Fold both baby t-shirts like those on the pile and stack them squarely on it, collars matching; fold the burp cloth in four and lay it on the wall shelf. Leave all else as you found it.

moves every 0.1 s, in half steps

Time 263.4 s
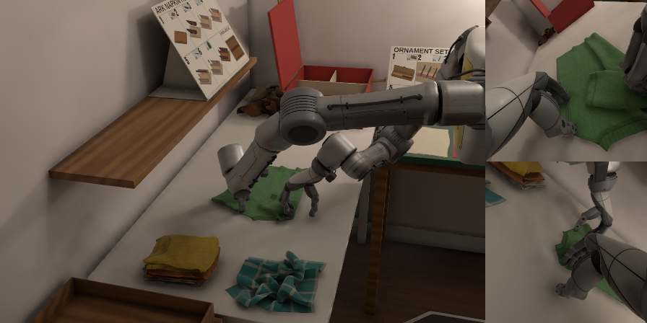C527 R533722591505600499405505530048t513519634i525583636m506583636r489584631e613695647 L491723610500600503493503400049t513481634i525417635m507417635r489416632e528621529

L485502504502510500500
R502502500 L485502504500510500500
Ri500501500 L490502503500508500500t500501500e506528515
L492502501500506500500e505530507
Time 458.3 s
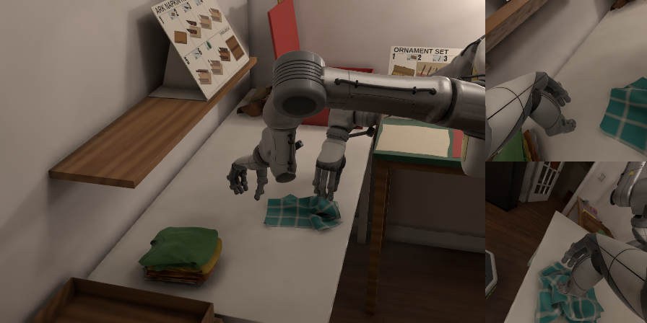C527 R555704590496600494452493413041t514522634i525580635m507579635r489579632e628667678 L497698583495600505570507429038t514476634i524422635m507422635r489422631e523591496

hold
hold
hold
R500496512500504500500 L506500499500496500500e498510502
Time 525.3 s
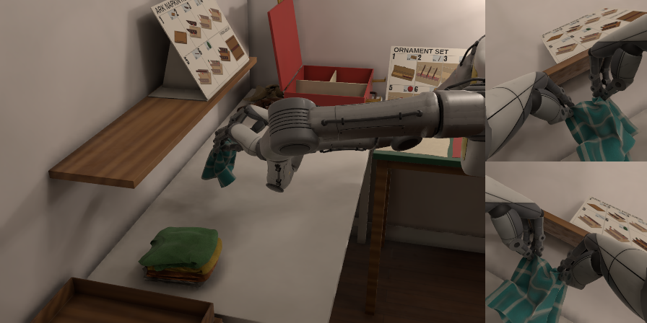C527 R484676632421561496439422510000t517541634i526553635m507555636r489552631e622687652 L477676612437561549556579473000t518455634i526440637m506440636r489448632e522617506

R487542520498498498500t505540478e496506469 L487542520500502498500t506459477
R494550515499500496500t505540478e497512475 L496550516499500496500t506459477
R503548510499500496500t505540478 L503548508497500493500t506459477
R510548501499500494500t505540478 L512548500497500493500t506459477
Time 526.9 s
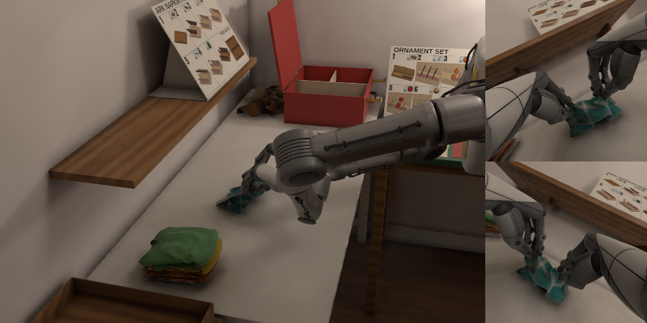C527 R506708623435576493424436513000t517541634i526553635m507555636r489552631e640696649 L499708602451575543569564467000t518455634i526440637m506439636r489448632e524634505

R540526477497500490500t505540478 L542528478493500491500t506459477e503514492
R542524478499500490500t505540478 L542526478494500489500t506459477e503512492
R544524478500500488500t505540478e518496517 L544524478495500489500t506459477e501510490
R544524478498500488500t505540478 L544522478495500489500t506459477e501508490
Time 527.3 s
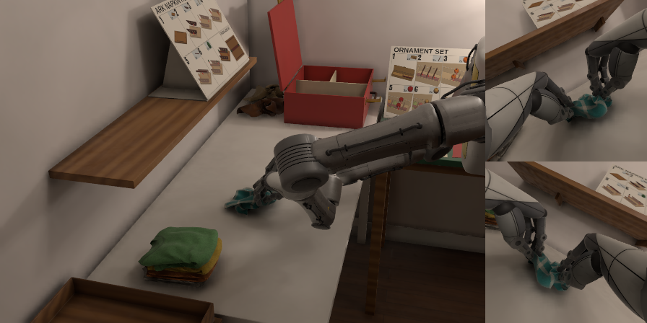C527 R515713619441580493420442513000t517541634i526553635m507555636r489552631e645696650 L508713598456580540574558465000t518455634i526440637m506439636r489448632e525636503

R544522478498500488500t505540478 L544520478494500489500t506459477e503512492
R544520478498500488500t505540478 L544520478494500489500t506459477e501508490
R546518476498500488500t505540479 L544518476495500489500t506459477e503510492
R546516476498498488500t505540479 L544516476495500491500t506459477e503510492
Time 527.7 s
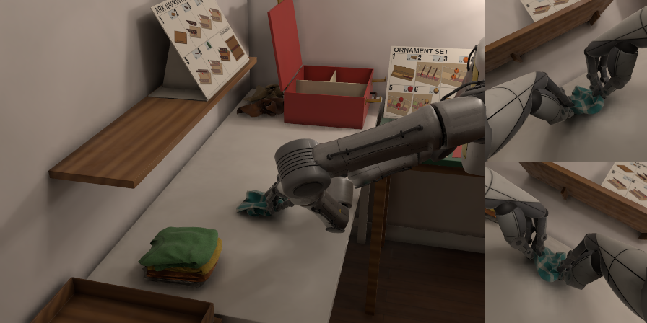C527 R524718614448585491415449515000t517541634i526553635m507555636r489552631e650697652 L517718593463585537578551463000t518455634i526440637m506439636r489448632e525638500

R537512481499498490500t505540478 L539512481495500491500t506459477e503508494
R528508486499500494500t505540478 L530508486497500493500t506459477e503506496
R517504492t505540478 L515504492t506459477
R507500495500500498500t505540478 Lt506459477
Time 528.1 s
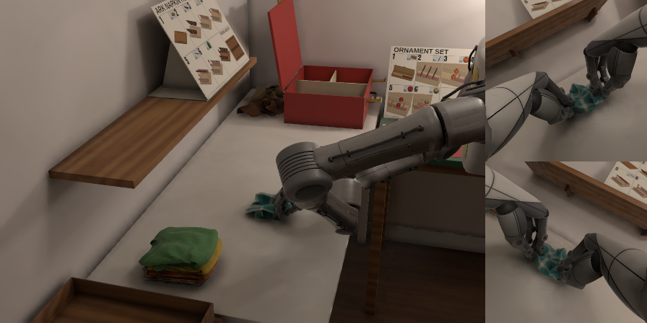C527 R529720612451587490413453515000t517541634i526553635m507555636r489552631e653697652 L522720591466587536580547462000t518455634i526440637m506439636r489448632e526640499

Rt505540478 L502498498t506459477
R500498500t505540478 Lt506459477
Rt505540478 Lt506459477
Rt505540478 Lt506459477
Rt504536482i493478489m498488493r500501501 Lt505463480i493525488m500511494r500499500
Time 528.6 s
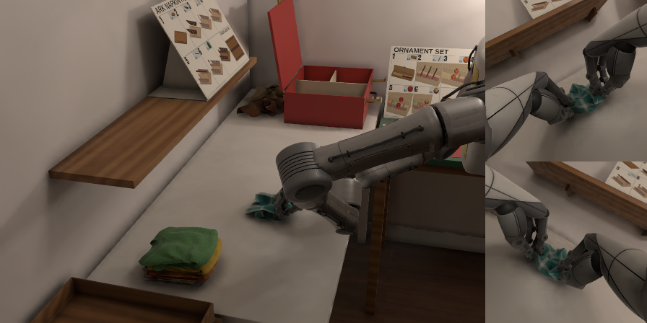C527 R529720611452587491413453514000t517541634i526553635m507555636r489552631e653697653 L522720591466587536580547462000t518455634i526440637m506439636r489448632e526640499

R504496499500500498500t501518492i497494496m499500497r500510501 L504496499498500498500t501482491i497510495m500502497r500491500
R506494499t498494499i500513500m501517500r500518501 L504494499t498508499i498492499m501490499r500483500
R506494499498500498500t497484501i500520501m502521500r500520500 L506494499498500498500t497519500i498484499m500486499r500480501
R507494497499500496500t497481501i499521499m501517499r500513499 L506494499498500498500t496523501i498483499m500486501r500488499
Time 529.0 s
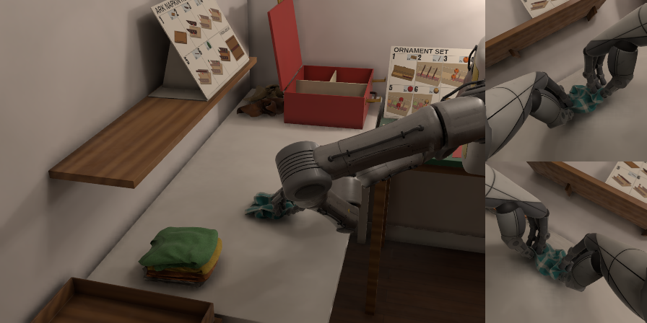C527 R530719611453588490412454515014t516537633i526565636m507569636r489568632e653696654 L523719591467588535580546462014t517462633i525433636m506430635r489432632e526639499

R505492497t498488501i499513500m500508500r500508499 L506492499499500496500t498514501i499490500m500493501r500492499
R504492499500500498500i500504500m500502500 L507492497t499504500i500497500
R506494499500500498500t500501500 L507494497
R507494497499500496500t500501500 L506494499498500498500i500501500m500501500
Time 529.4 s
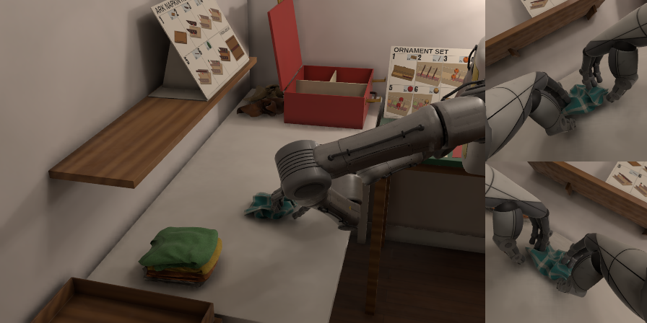C527 R530718611455589490411456515036t514525634i525577636m507576635r489576631e652696655 L524718590468589534581544462036t514475634i525423636m506423636r489424631e525638498

R507494497 L506494499499500496500i500501500
R504492499501500496500 L506494499
R506494499 L507494497498500498500
R504494499500500498500 L504494499498500498500
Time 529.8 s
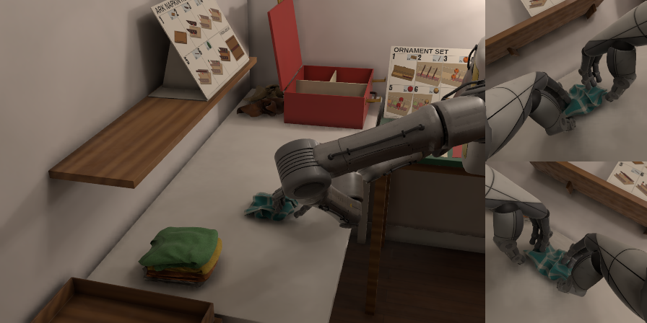C527 R531717611457590490410459515035t514526634i525576636m507576635r489576631e651695656 L525717590471590533582541461035t514475634i525424636m506424636r489424631e525637498

hold
hold
hold
R504484499501500496500 L503484496498502498500e494478501
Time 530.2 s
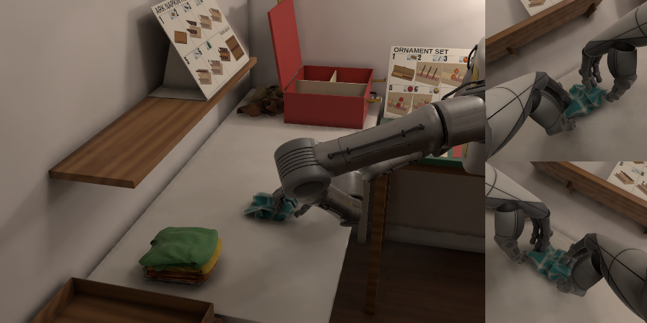C527 R532717611457590490410459515035t514526634i525576636m507576635r489576631e651695656 L525717590471590533583541461035t514475634i525424636m506424636r489424631e525637498

R506468501501500492500 L503470494495502495500
R507452505502502488500 L501452492491504493500
R507442509502502484500 L499444492490508488500e487430480
R508450515503502482500 L492448497486518488500e487416480
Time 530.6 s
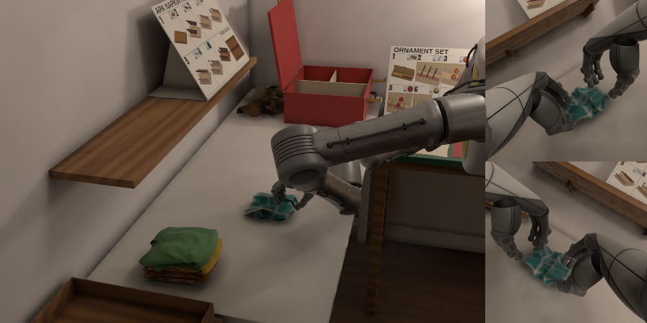C527 R533711611463592491408465516035t514526634i525576636m507576635r489576631e646691661 L525710589476592530583536457035t514475634i525424636m506424636r489424631e523627496

R507466521505502482500 L489462505484526488500e490416484
R506482527504502484500 L482474510485530490500e495430493
R504486529504500486500 L478480515487532490500
R504492529504500488500 L473486516489534492500
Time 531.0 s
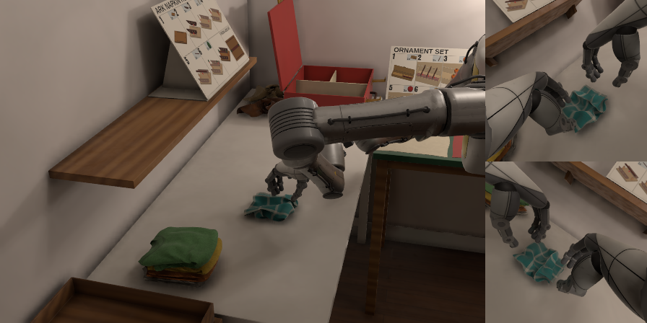C527 R534704617475597494404476516035t514526634i525576636m507576635r489576631e641685666 L522703590490597522574522437035t514475634i525424636m506424636r489424631e521612494

R504492529503502490500 L473488518489536494500
R504492529503502492500 L473490518490536497500
R502492529503500492500e490478525 L473492520490536497500
R502494529503500492500e490476525 L473494520492536499500
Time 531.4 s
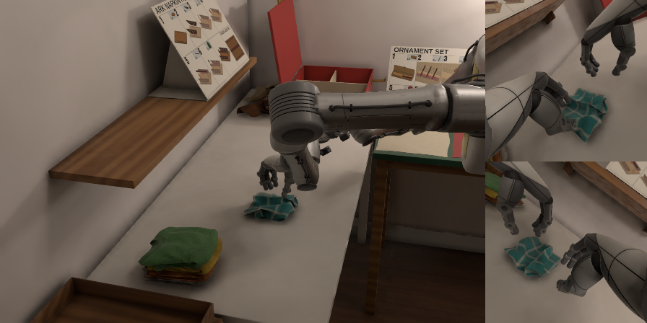C527 R535703623481598496403482516035t514526634i525576636m507576635r489576631e640680671 L517702594498599516556515419035t514475634i525424636m506424636r489424631e522604495

R502496529501500492500 L473494520492536499500
R502494531501502492500 L475496521492536501500
R502494529503500492500 L479498521494536501500
R500494528503500492500 L480498523494536501500
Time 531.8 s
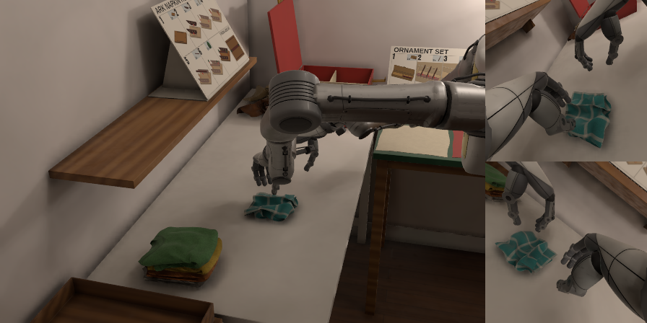C527 R535703630486599497402487516035t514526634i525576636m507576635r489576631e639676675 L511702598501599510533510406035t514475634i525424636m506424636r489424631e522601499

R498494530503500492500 L482500524494536501500
R495494532503498492500 L484502526493536503500
R495494532503498492500 L486504526495536503500
R493494531503498492500 L486506528497536504500
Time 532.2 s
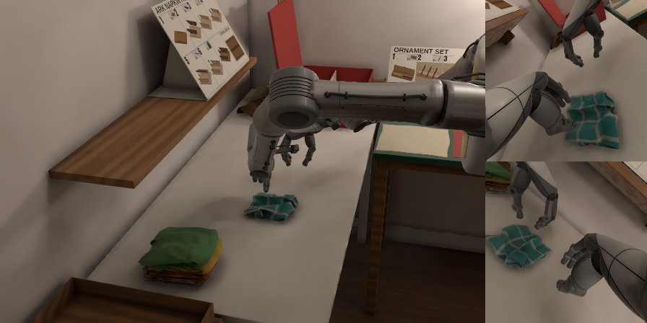C527 R534702636492600499401492515035t514526634i525576636m507576635r489576631e638672678 L508702604501600506507505400035t514475634i525424636m506424636r489424631e522602507

R494494529503496492500 L488508529497536504500
R495496523 L491506523498530502500
R497496518501498496500 L493504517500522502500
R499496508e495494503 Le502522512
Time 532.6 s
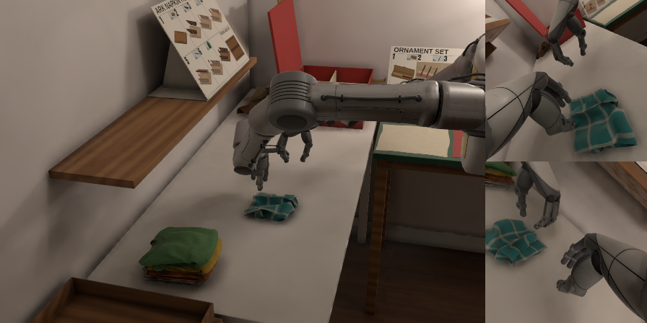C527 R533702642496600500401496513035t514526634i525576636m507576635r489576631e637668681 L505704609501600504485504401035t514475634i525424636m506424636r489424631e522607514

Re493494503
L501498496500500500500
hold
hold
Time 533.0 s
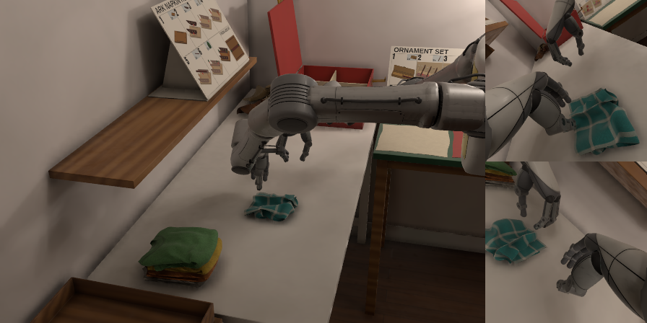C527 R533701642497600500401497513035t514526634i525576636m507576635r489576631e637667681 L505704609501600504483504401035t514475634i525424636m506424636r489424631e522608514

L502506502498502502500t500501500i500498500m500498500r500498500
L501514506498504502500t500502500
L501522508496508501500m500498500r500498500
L501530508496508499500
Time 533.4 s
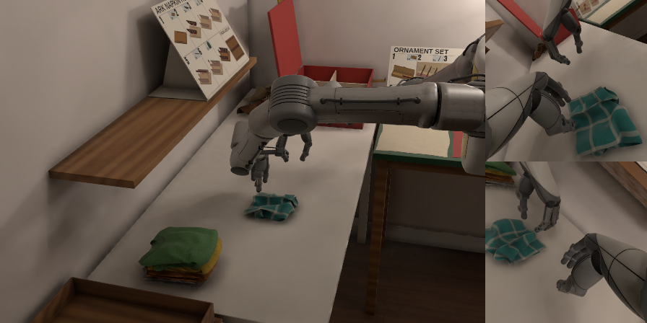C527 R533701642497600500401497513035t514526634i525576636m507576635r489576631e637667681 L505707610500600502480502402038t514476634i525422636m506422636r489422631e523610517

L501534510496506499500
L501534508498504502500
L501532506
L501532504
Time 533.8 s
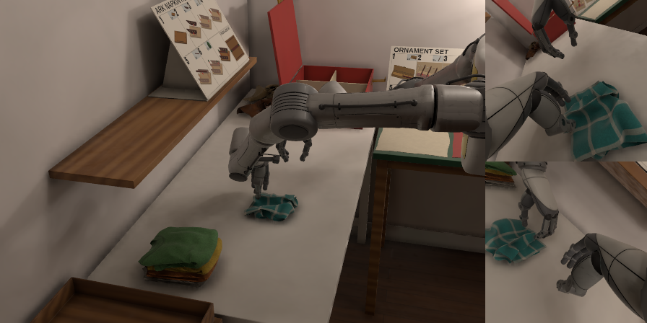C527 R533701642497600500401497513035t514526634i525576636m507576635r489576631e637667681 L505715612500600500477500403039t514477634i525422636m506422636r489421631e524616522

L499526504
L502520502
L500508500
hold
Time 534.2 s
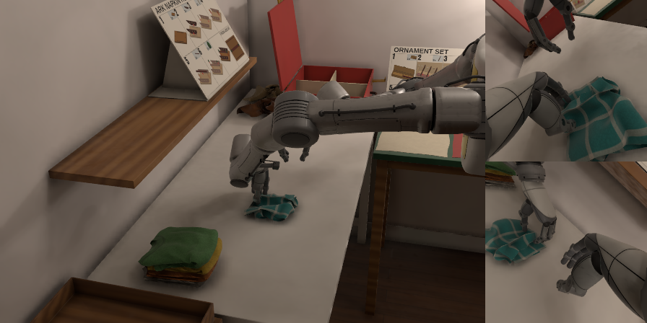C527 R533701642497600500401497513035t514526634i525576636m507576635r489576631e637667681 L504719613500600500477500403039t514477634i525422636m506422636r489421631e525620524

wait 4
L503498496
hold
hold
hold
Lt501496500i500504500m500504500r500503500
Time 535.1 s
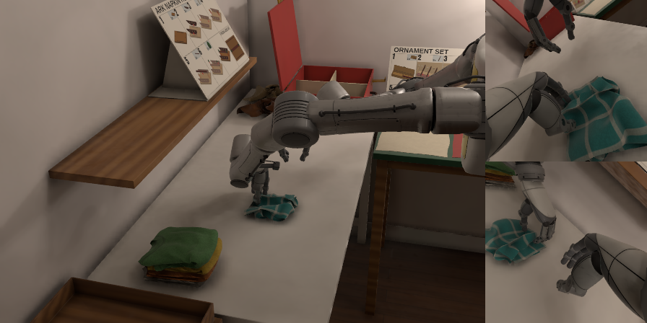C527 R533701642497600500401497513035t514526634i525576636m507576635r489576631e637667681 L504719613500600500477500403039t514477634i525422636m506422636r489421631e525620523

Lt501495500i500506500m500506500r500505500
Lt501495500i500506500
Lt501496500i500506500m500506500r500505500
Lt501497500i500506500m500506500r500505500
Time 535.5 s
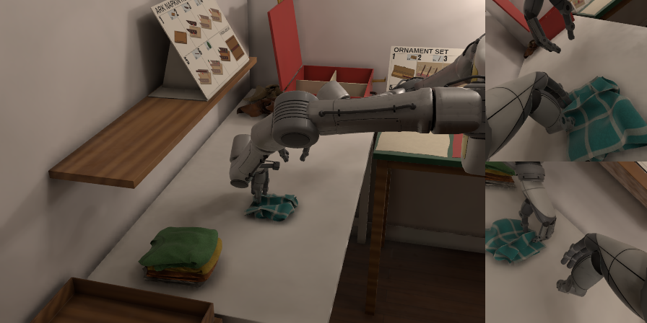C527 R533701642497600500401497513035t514526634i525576636m507576635r489576631e637667681 L504719613500600500477500403026t515471634i525429636m506429636r489427631e525620523

Lt501497501i500506500m500506500r500505500
Lt501496501i500506500m500506500r500505500
Lt501496500i500506500m500506500r500505500
Lt501494500i500506500m500506500r500505500
